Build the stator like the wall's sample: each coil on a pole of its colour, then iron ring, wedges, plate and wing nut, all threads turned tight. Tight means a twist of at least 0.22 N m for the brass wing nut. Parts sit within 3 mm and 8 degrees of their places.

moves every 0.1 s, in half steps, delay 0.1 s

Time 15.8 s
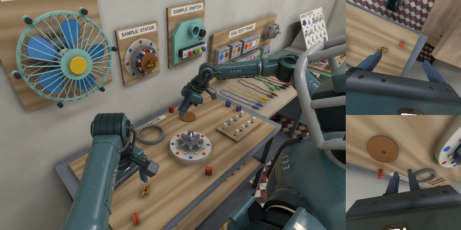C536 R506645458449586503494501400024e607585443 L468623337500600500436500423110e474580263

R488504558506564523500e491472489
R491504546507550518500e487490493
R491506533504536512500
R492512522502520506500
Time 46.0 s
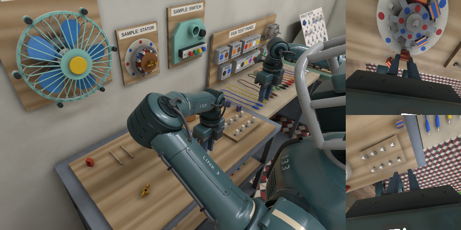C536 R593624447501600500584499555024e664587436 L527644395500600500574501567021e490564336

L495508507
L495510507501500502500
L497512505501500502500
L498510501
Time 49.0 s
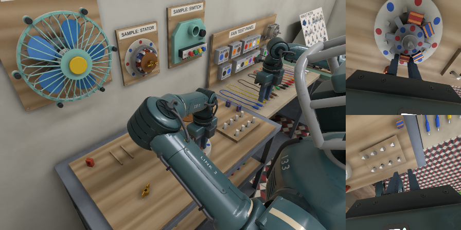C536 R593624447501600500584499555024e664587436 L522647401499600501574500567024e489567338

hold
L500490500
L500478500
L494466499501502502500
L487462497501504502500
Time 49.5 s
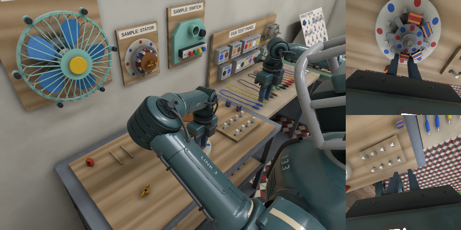C536 R593624447501600500584499555024e664587436 L522643401499600501574500567024e489565337

L471472493503508503500
L450490489507514505500
L426502482511522507500
L409506476512528508500
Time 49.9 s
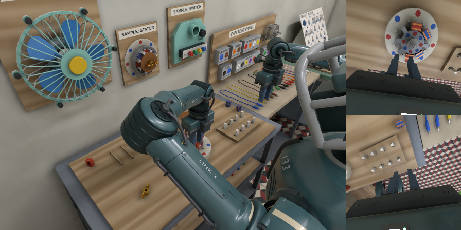C536 R593624447501600500584499555024e664587436 L513639399496600505580500560024e484565329

L397506475515530509500e455514428
L395508475515530509500e455518423
L395508475516530507500e457528422
L396508476515532506500e460536419
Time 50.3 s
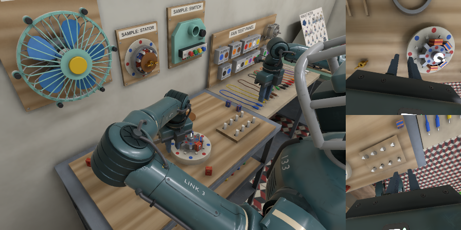C536 R593624447501600500584499555024e664587436 L491640393492598517592500540024e474569312

L395506475515532506500e466542420
L396506476518532506500e473544422
L396506476518532503500e478546428
L397506475518530503500e482546437
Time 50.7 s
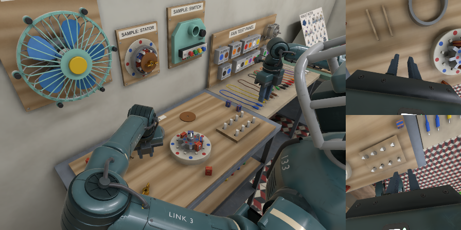C536 R593624447501600500584499555024e664587436 L467642387494595531599500517024e467579295

L397504475518530503500e487544449
L397506478517532502500
L396506486516530500500
L397506496516528500500
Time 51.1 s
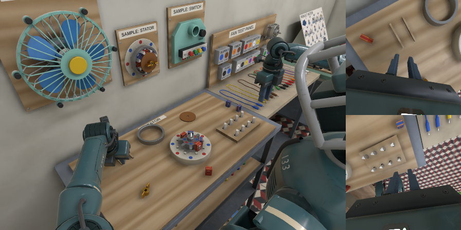C536 R593624447501600500584499555024e664587436 L444643382503590543600500493024e465589287

L404504508514524499500
L414502518510518500500
L434504520507514502500
L454506517506510501500
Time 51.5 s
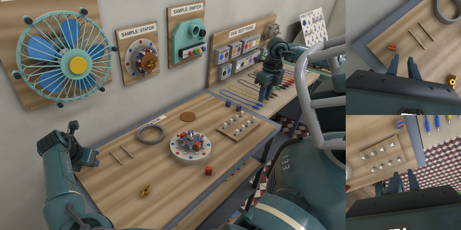C536 R593624447501600500584499555024e664587436 L423644384512585550597500476024e463595298

L476510515
L492514512
L498510507
hold
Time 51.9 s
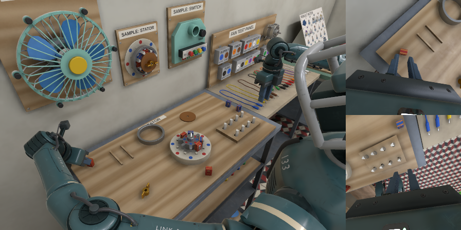C536 R593624447501600500584499555024e664587436 L420646386514585551597500474024e463598303

hold
hold
hold
L501506502500500500508
L502516506
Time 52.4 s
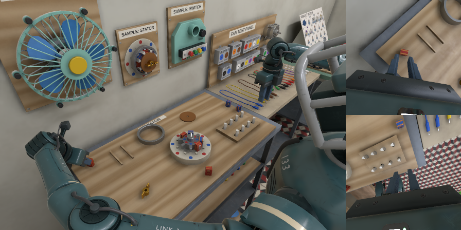C536 R593624447501600500584499555024e664587436 L420646387513585551597501474026e463598303

L504526512500502500500
L505530516
L503526513
L502518509
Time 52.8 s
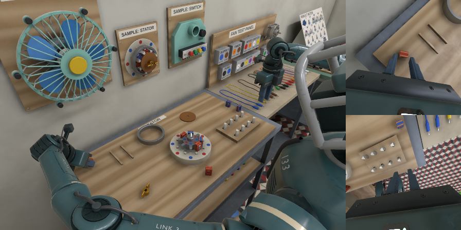C536 R593624447501600500584499555024e664587436 L421652389514585551596500473032e463601306

hold
L501502502
hold
hold
L500500500498500501468
